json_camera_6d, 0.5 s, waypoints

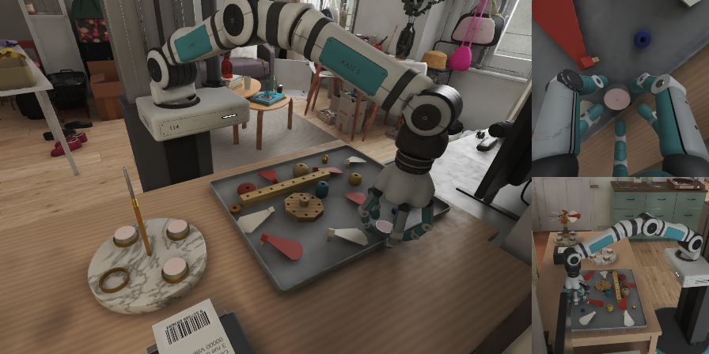R 255 104 584, -3 83 56, 32 54 -78, 63, tips 0 -41 146, 33 -11 147, 20 28 147, -25 34 147, -33 -11 147. Base. Camera 431, 3 -83 -56
{"arm": {"position": [0.255, 0.104, 0.584], "rotation": [0.948, -0.151, 0.280, 0.316, 0.539, -0.781], "gripper": 0.063, "thumb": [0.000, -0.041, 0.146], "index": [0.033, -0.011, 0.147], "middle": [0.020, 0.028, 0.147], "ring": [-0.025, 0.034, 0.147], "little": [-0.033, -0.011, 0.147]}, "base": [0.000, 0.000, 0.000]}

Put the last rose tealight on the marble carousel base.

{"arm": {"position": [0.254, 0.107, 0.586], "rotation": [0.948, -0.151, 0.280, 0.316, 0.539, -0.781], "gripper": 0.063, "thumb": [0.000, -0.041, 0.146], "index": [0.029, -0.009, 0.147], "middle": [0.020, 0.027, 0.146], "ring": [-0.025, 0.034, 0.146], "little": [-0.029, -0.009, 0.147]}, "base": [0.000, 0.000, 0.000]}
